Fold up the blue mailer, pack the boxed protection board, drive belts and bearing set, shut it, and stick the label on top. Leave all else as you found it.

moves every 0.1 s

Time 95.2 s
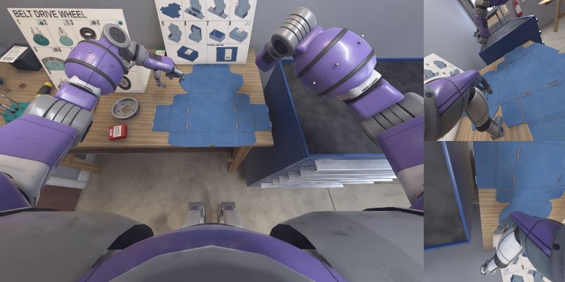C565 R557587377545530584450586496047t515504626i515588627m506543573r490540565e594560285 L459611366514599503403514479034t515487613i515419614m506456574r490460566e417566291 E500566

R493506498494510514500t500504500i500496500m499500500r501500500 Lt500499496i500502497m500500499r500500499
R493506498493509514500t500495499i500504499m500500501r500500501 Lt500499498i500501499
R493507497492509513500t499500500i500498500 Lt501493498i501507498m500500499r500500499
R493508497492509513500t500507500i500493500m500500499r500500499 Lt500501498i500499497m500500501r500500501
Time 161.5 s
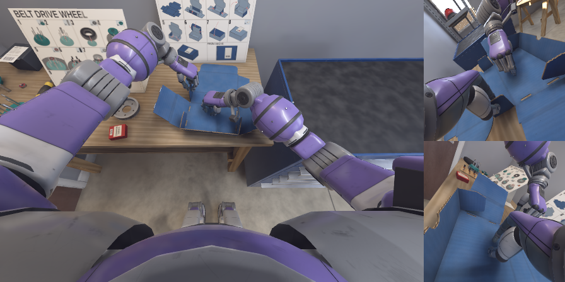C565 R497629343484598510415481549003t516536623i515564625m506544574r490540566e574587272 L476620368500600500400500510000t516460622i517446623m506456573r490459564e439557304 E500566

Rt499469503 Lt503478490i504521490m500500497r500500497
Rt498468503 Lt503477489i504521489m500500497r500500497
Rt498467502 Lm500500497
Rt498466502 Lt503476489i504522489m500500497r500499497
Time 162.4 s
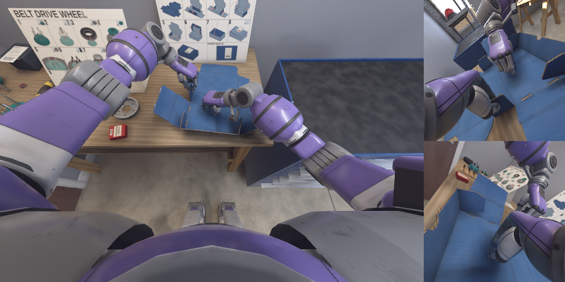C565 R497629343484598510415481549005t516534623i515564625m506544574r490540566e574587272 L476620368500600500400500510000t516458622i517447623m507456565r490458557e439557304 E500566

Lm500499498r500499499
hold
Rt499462500
Rt499462500
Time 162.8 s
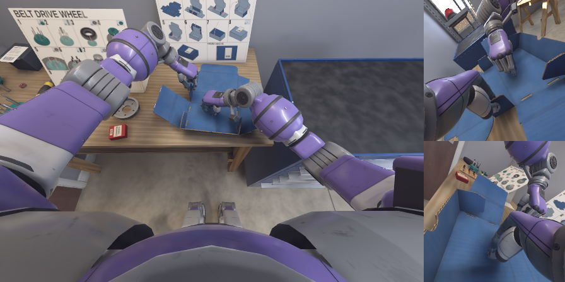C565 R497629343484598510415481549006t515533624i515564625m506544574r490540566e574587272 L476620368500600500400500510000t516458622i517447623m507455562r490457556e440557304 E500566

Rt499463501 L500500501
L500498496501500500500
Rt499464502 L499497490502500500500
L498497483503500500500
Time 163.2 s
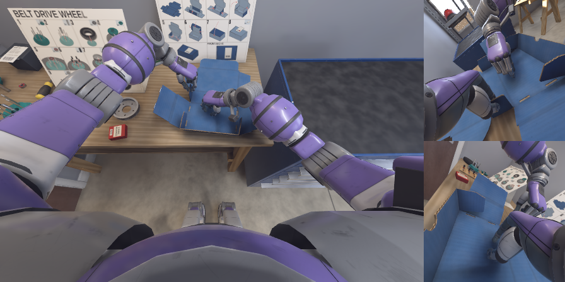C565 R497629343483598510415481549007t516532623i515564625m506544574r490540566e574587272 L475618365500600503400500510000t515458622i517447623m507455562r490457556e434560301 E500566

L498499478503500499500
L497503475503500499500e467515478
Rt495467501 L497507475504500499500
Rt494469500 L497512474503501500500
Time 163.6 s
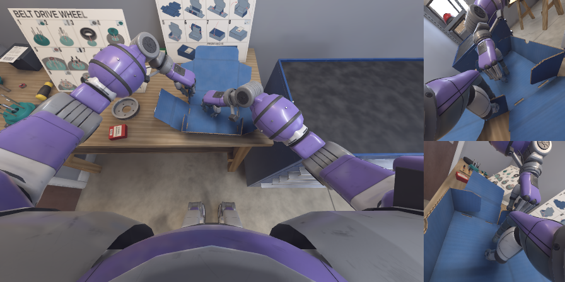C565 R497629343484598509415481549010t519529624i515564625m506544574r490540566e574587272 L474618356501599511400500509000t514458622i517446623m507455562r490457556e420567293 E500566

Rt492470500 L497517475502501500500
Rt492470501 L497521478502501500500
Rt492471502 L497522483501501500500
Rt492471502 L497520489501500500500
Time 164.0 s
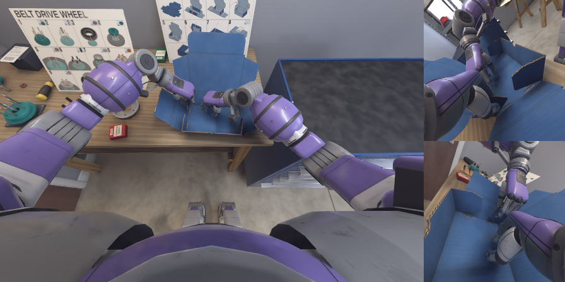C565 R497629342484598509415481549010t517529623i515564625m506544574r490540566e574587273 L474622348502599515401501510000t515458622i517446623m507455562r490457556e413571285 E500566

Rt492472502 L498516495
L498513499
Rt492472501 L499511501499501501500
Rt491473501
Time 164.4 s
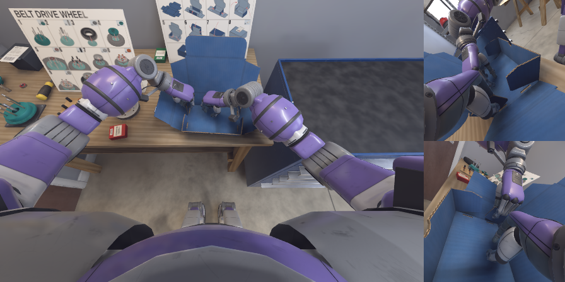C565 R497629342484598509415481549010t517529623i515564625m506544574r490540566e574587273 L474623347502598517401501510000t515458622i517447623m507454561r490457556e412572283 E500566

L499510502498500501500
Rt491474502
hold
Rt491475502
Rt490474501
Rt490475501
R503516500 L499510503500499501500
R501512501t490475502 L499510503502497501500
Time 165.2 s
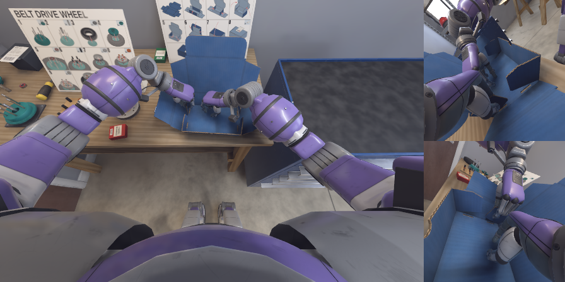C565 R496629342484598509415482549010t516529623i515564625m506544574r490540566e574588273 L474623347502598518400500509000t515458622i517447623m507454561r490457556e411572282 E500566

R501511504500498499500t490476502 L499510503503496500500
R503511508500497499500 L499510504504496500500
R505513510500497499500 L499510505504496500500
R506513510500497499500t490484500 L499510505504496500500
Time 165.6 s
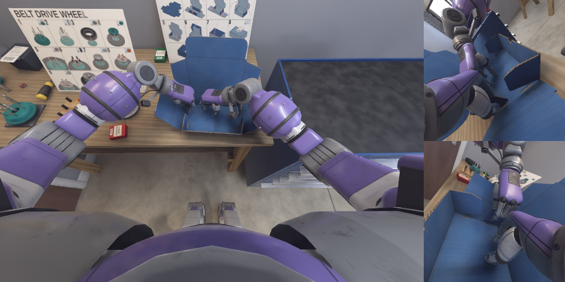C565 R495628344484598508413482547017t516522626i515564625m506544574r490540566e572586275 L474624348501597525400500504000t515458622i517447623m507454561r490457556e409573279 E500566

R505514510500496500500t490487499 L499509504504496500500
R504514509500496500500t490490499 L499508503504496501500
R504514507t490494499 L499507503502497501500
R504514503501499500500t490497499
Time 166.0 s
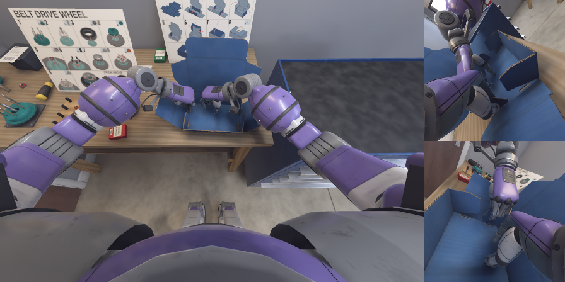C565 R496628347485599507411483543022t515517626i515564625m506544574r490540566e571585279 L474624348500595531400500499000t514458622i517447623m507455562r490457556e408574276 E500566

Rt490500499
Rt490502499
Rt490503499
Rt490505499
Rt490507499
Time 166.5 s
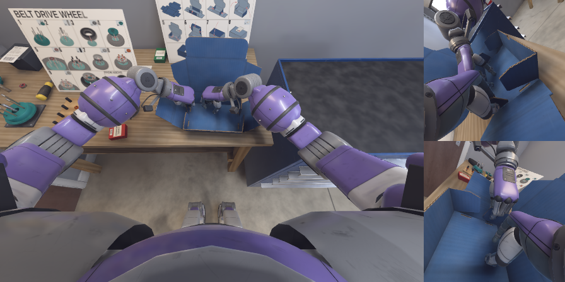C565 R496628347485599507411484543019t516520625i515564625m506544574r490540566e571585278 L473624348500595532400500498000t514458622i517447623m507455562r490457556e408574277 E500566

R501513502t489509499
Rt489510499
Rt490510498
R501511501t492508498
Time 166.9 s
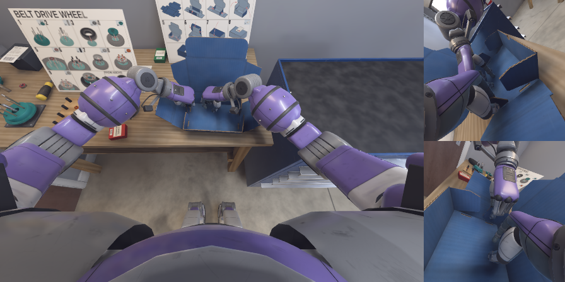C565 R496628347485599507411484543011t511528624i515564625m506544574r490540566e571585278 L473624348500595532400500498000t514458622i517447623m507455562r490457556e408574276 E500566

R503501497t495506498
R507487493
R513471488t504500501 Lt505476488
R518463483t507494501i500503500 L500506500
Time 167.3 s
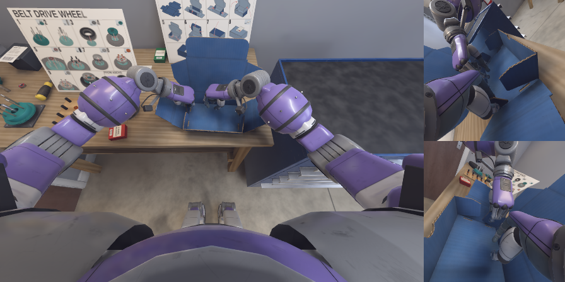C565 R501620342485598508411483543007t509532623i515564625m506544574r490540566e577584275 L473624348500595532400500498000t514458622i517447623m507455562r490457556e407574276 E500566

R519468484499503500500t508494501 L504507499499498500500
R517476488499507500500 L507508499499497500500
R514483491499509500500t502495500i500504500 L509509499499496500500
R513485493499509499500i500503500 L509510500499495500500
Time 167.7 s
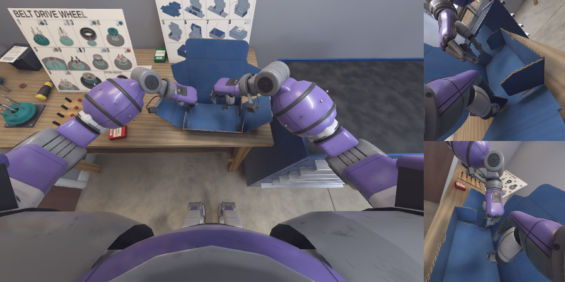C565 R508609338486599510416483552016t515525624i515569625m506544574r490540566e586582271 L477625348499595532400501493000t515459622i517447623m507454562r490457556e409575276 E500566

R513487494499510499500t500494500i500505500 L509512501498494501500
R514487494499511499500t500497500 L508514502498493501500
R514487494498510499500t500494500i499506500 L504513501498495500500
R514487495499510499500t500497500i499503500
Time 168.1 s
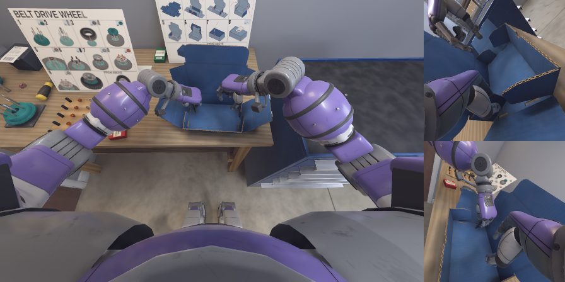C565 R514602335489599510425485565024t515520624i515574625m506544574r490540566e590581268 L480626349496595532401501485000t516459622i517447623m507454560r490457556e411577276 E500566

R514488495499510499500t500494500i500505500
R516490494499511500500t500497500i500502500
R525491490500511500500t500494500i500506500
R534492486501511500500t500498500i500502500
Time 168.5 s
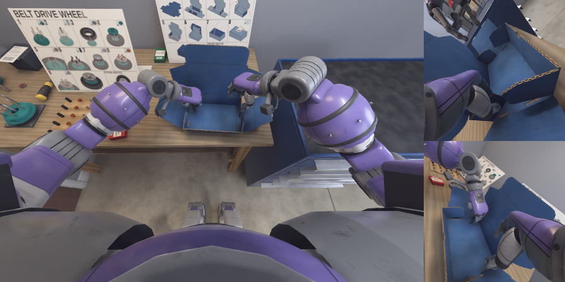C565 R524597330491599512437485576032t515514624i515579625m506544574r490540566e595579262 L480626348496595532401501485000t516459622i517447623m507454560r490457556e411577276 E500566

R542494483501512501500t500494500i500506500
R545497482501511501500t500498500i500502500
R547498481502511501500t500493500i500506500e533475452
R546499481502512501500t500499500i500501500
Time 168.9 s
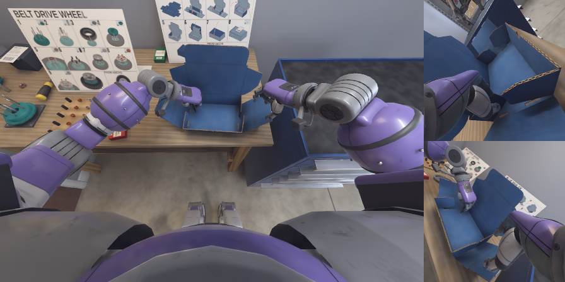C565 R541596323491598516450481585038t514511624i515583625m506544574r490540566e610571244 L480626349496595532401501485000t516459622i517447623m507454560r490457556e411577276 E500566

R542503483501511501500t500494500i500506500
R539508486501510501500t500499500i500501500
R531515491501509500500t500494500i500506500
R523521495500508500500
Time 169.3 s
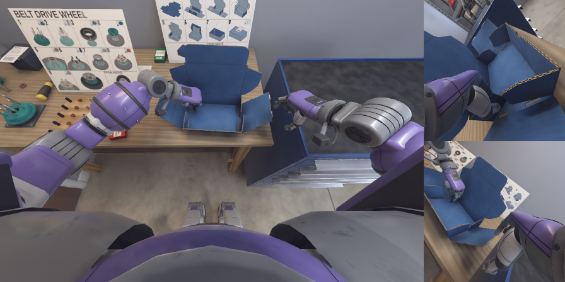C565 R559600316492598520466478591046t515505624i515589625m506544574r490540566e617560226 L480626349496595532401501485000t516459622i517447623m507454560r490457556e411577276 E500566

R513516498
hold
R500502501
hold
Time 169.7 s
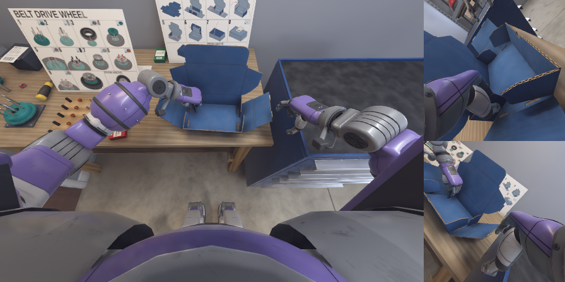C565 R561602316493598520468478592049t514503624i515591625m506544574r490540566e616561222 L480626349496595532401501485000t516459622i517447623m507454560r490457556e411577276 E500566

hold
hold
hold
R499500502
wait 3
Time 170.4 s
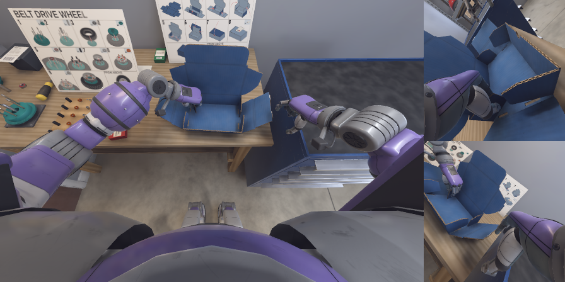C565 R561602316493598520468479592049t514503624i515591625m506544574r490540566e616561223 L480626349496595532401501485000t516459622i517447623m507454560r490457556e411577276 E500566

L498510502492500501500
L498510503487500501500
L498510503489500500500
L498511501494500500500
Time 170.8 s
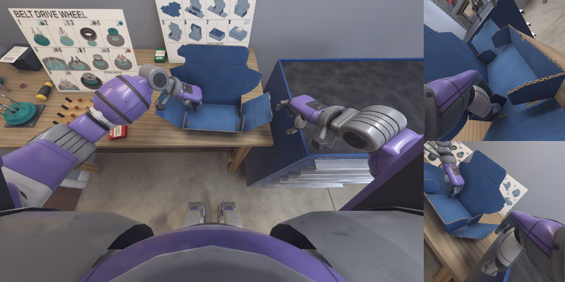C565 R561602316493598520468479592049t514503624i515591625m506544574r490540566e616561223 L480626349495597522401498485000t517459622i517447623m507454560r490457556e413576280 E500566

hold
hold
L497511502491500501500
L498510504485500501500
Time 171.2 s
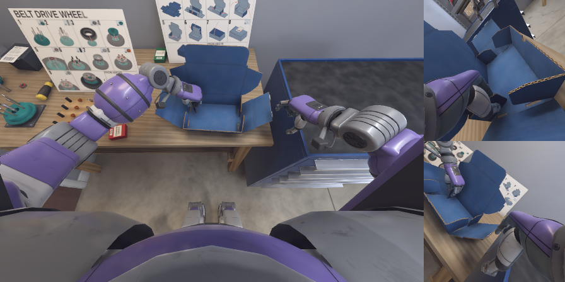C565 R561602316493598520468479592049t514503624i515591625m506544574r490540566e616561223 L480626349494598518401497485000t517459622i517447623m507454560r490457556e415575281 E500566

L498510504488500501500
L498510502494500500500
hold
hold
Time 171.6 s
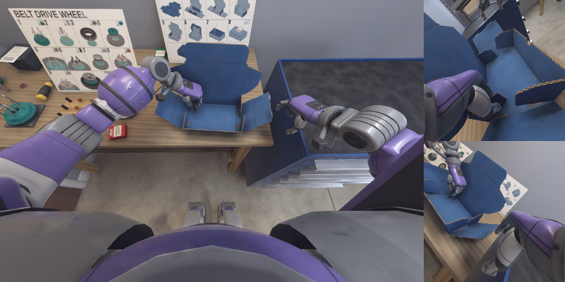C565 R561602316493598520468479592049t514503624i515591625m506544574r490540566e616561223 L480626349494599509401496486000t517459622i517447623m507454560r490457556e418574285 E500566

hold
R500518501500502500500 L497511501497500500500
R497532501502503500500t500499500i500501500 L497511501495500501500
R484525500505507501500 L497511501495500501500
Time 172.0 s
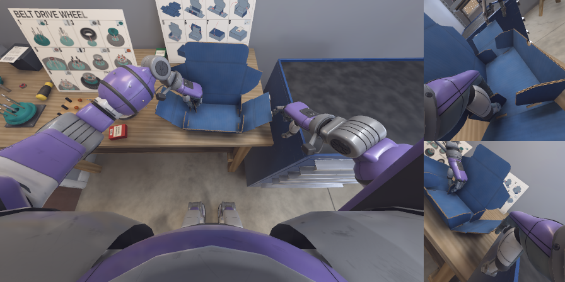C565 R560611316493597523471477593050t514502624i515591625m506544574r490540566e612566221 L480626350494600507401495486000t517459622i517447623m507454559r490457556e418574285 E500566

R473509501507510502500 L497511501495500500500
R478501501505507501500
hold
hold
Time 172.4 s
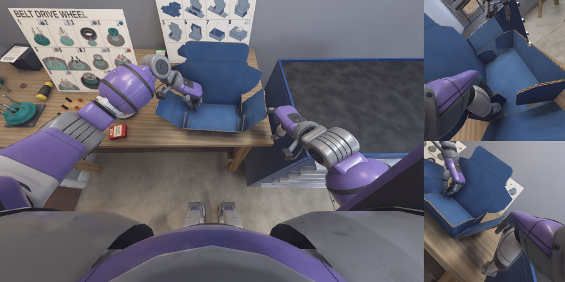C565 R553611316494596529479470593051t514502624i515592625m506544574r490540566e600579216 L480626350494600505401495487000t517459622i517448623m507454559r490457556e419574286 E500566

hold
hold
R483499501504506501500t500499500i500501500
R467497502508512502500t500498500
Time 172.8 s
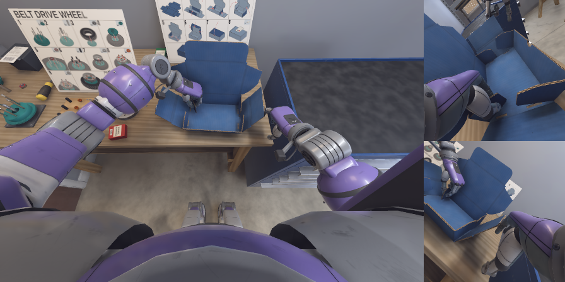C565 R550611316494595531482468593051t514502624i515592625m506544574r490540566e595583214 L480626350494600505401495486000t517459622i517448623m507454559r490457555e418574286 E500566

R460495502509513501500i501502500
R461497503509513501500
R471501503509510506500
R480505503509507510500
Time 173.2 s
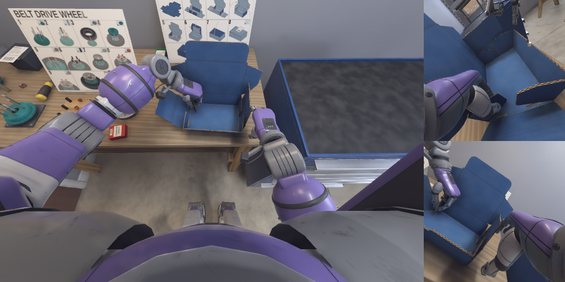C565 R534610317495589546503454589053t514500624i515594625m506544574r490540566e567595207 L480626349494600505401495487000t517459622i517448623m507454559r490457556e419574286 E500566

R487508502509504513500e479497481
R489509502509503514500t501502500i500498501e489496485
R491508503507501511500i500497501e497497492
R492506504505499509500t500504500i500495500e502498497
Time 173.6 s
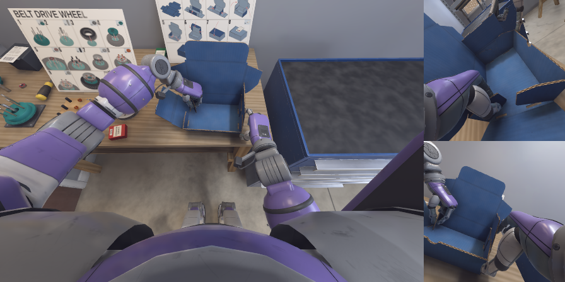C565 R529613318482580557515445582051t515502624i515593626m506544574r490540566e561594201 L480626349494600505401495486000t517459622i517448623m507454559r490457556e418574286 E500566

R495503506504496505500t500504500i500497500
R496503506502494502500t500507501i501494501m500500498r500501498
R496502506501494501500t500509501i501492501m500500497r500500497
R496502506501494501500m500500497r500500497
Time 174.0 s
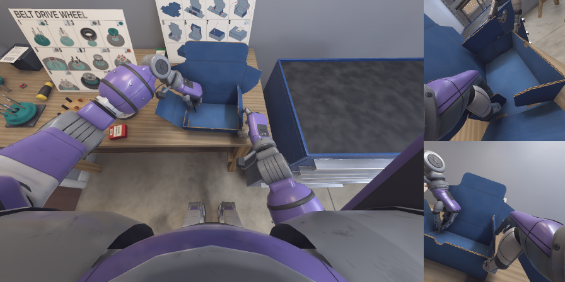C565 R527613320474577558512443581042t514509625i514588626m506544572r490540564e566594203 L480626350494600505401495486000t517459622i517448623m507454559r490457556e419574286 E500566

R496503506498490500500t501505500m500500497r500500497
R495503506496485499500t501504500i501495500m500500497r500500497
R495502507495483498500t501504500m500500497r500500497
R496502506494484498500t501505500i502495500m500500497r500500497
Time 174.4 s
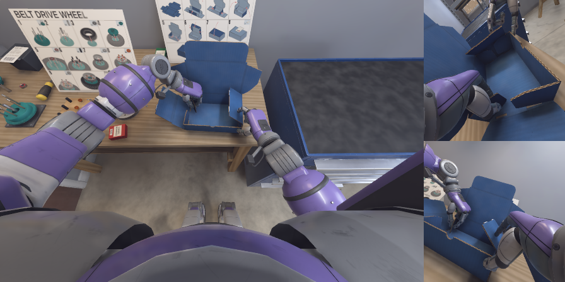C565 R525614322464580548494446584037t515512625i514584626m506544568r490540560e583591214 L480626350494600505401495486000t517459622i517448623m507454559r490457556e418574286 E500566

R498502504495490498500t501506499i502494500m500500497r500501498
Rt500506499
Rt500506499i501493499m500501498r500501499
Rt500506499i501492499r500501499
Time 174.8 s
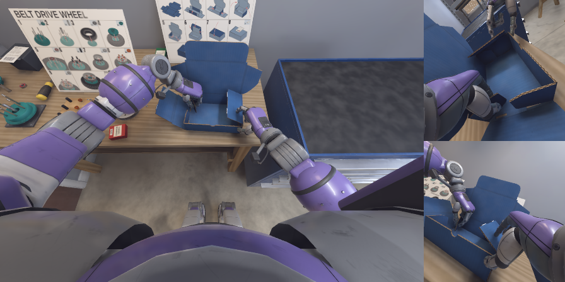C565 R525614322463582544489449585032t515516624i515582625m506544565r490542558e591588220 L480626350494600505401495486000t517459622i517448623m507454559r490457556e419574286 E500566

Rt500506499
R499502502t500505500
Rt500503500i501495500m500500501r500500501
Rt500502500i501496500m500499503r500499502
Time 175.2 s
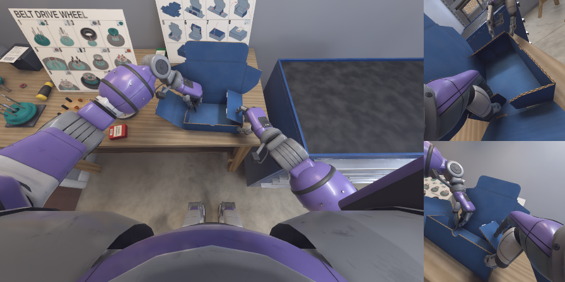C565 R525614322463582544488449585030t515517624i515580625m506545565r490542558e591588220 L480626350494600505401495486000t517459622i517448623m507454559r490457556e419574286 E500566

R499501502499499500500t500501500i500497500m500499503r500499503
R497502504495496498500t500501500i500498500m500499503r500499503
R496503506490493494500t500498500i500499500m500500505r500499504
R496503507487491492500t500495500i501502500m500500506r500499505
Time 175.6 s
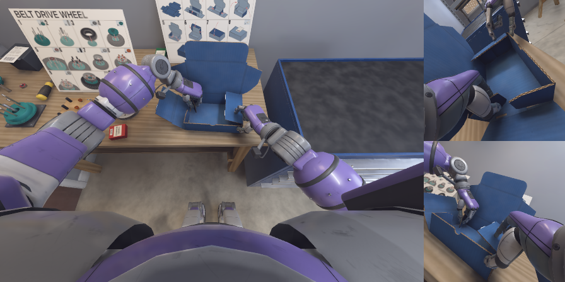C565 R524614323465587534480458588031t515516624i514579625m506543570r490540562e596585228 L480626350494600505401495486000t517459622i517447623m507454559r490457556e419574286 E500566

R497504507486490492500t500497500i501501500m500500505r500500504
R498505506486490492500t500496500i501502500r500500503
R498505504486491491500t500499500i500501501
R498505503487491490500
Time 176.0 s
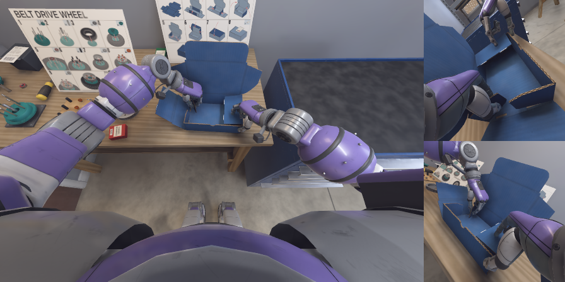C565 R524616323473596511464479591036t515512624i515583625m506543574r490540566e603579245 L480626350494600505401495486000t517459622i517448623m507454559r490457556e419574286 E500566

R498504503488490490500t500498500i500501501
R499504502491491491500i500501500
R501504501495492493500t500497500i501502500
R502504500497492495500t500496500i501503500
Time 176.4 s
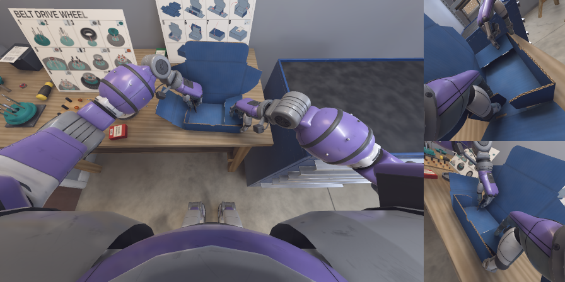C565 R524617323484599499452493587040t515510624i515586626m506543574r490540566e603575256 L480626350494600505401495486000t517459622i517448623m507454559r490457556e419574286 E500566

R503504500498492496500
R503504501498492495500t500495500i500504500
R503504501498491495500t500497500i500502500
R503503503499488496500t500497500i500502500
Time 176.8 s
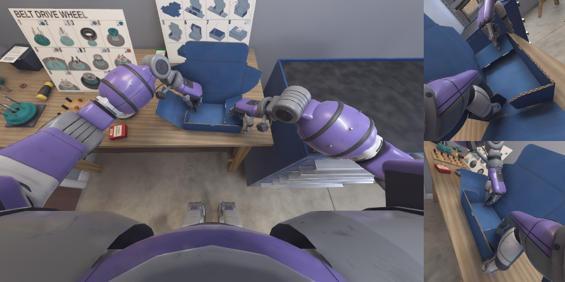C565 R526618322491599495440499580047t515505624i515592625m506543574r490540566e603573259 L480626350494600505401495486000t517459622i517448623m507454559r490457556e419574286 E500566

R504502503501485496500t500498500
R504502503501484497500i500499500
R504502504501483497500t500501500
R503502505501483497500t500503500
